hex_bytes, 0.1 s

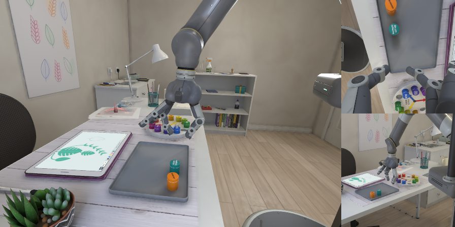R 37 223 526, -5 100 2, -96 -5 28, 41, tips 0 -33 176, 30 125 157, 0 31 178, -30 115 165. Base. Camera 323, 1 30 96, 100 -3 0

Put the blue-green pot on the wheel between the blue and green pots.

9127D28177FF7F5869B9A800800800800800800800800800800800800800800800
